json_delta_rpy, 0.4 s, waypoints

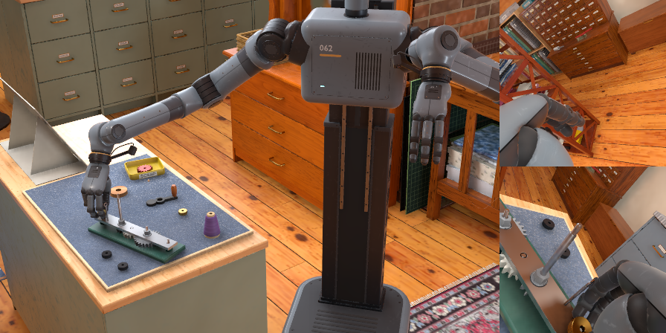R 411 -668 69, 0 0 -100, 100 4 0, 19, tips 17 31 123, 25 67 124, 6 66 124, -13 40 62. L 561 215 436, 0 1 -100, -100 1 0, 96, tips 17 13 122, 29 -106 123, 6 -107 125, -18 -107 121. Base. Camera 1977 252 1094, -85 -26 -45, -27 96 -3

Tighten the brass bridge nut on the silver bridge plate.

{"right": {"position": {"x": 1.4, "y": 1.2, "z": 1.0}, "rotation": {"roll": 0.1, "pitch": 0.4, "yaw": -33.8}, "grip": 0.04, "thumb": {"thumb_x": 0.4, "thumb_y": 10.6, "thumb_z": -2.8}, "index": {"index_x": 0.0, "index_y": -5.0, "index_z": -0.8}, "middle": {"middle_x": 0.0, "middle_y": -4.1, "middle_z": -1.4}, "ring": {"ring_x": 0.0, "ring_y": 1.0, "ring_z": -4.8}}, "left": {"position": {"x": 0.0, "y": 0.6, "z": 0.0}}}
